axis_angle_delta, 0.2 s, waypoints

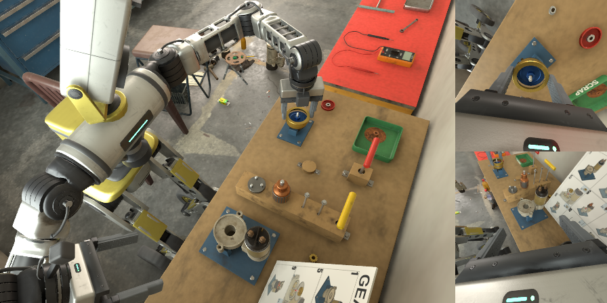R 313 -243 216, 47 67 -58, 88 -40 25, 110. L 417 314 74, 0 0 -100, 89 45 0, 69. Base. Camera 559 -257 731, -34 46 -82, 88 46 -11

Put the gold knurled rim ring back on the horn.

left position: -0.1 0.0 -0.7; gripper: 5.9
base: 0.0 0.0 0.0
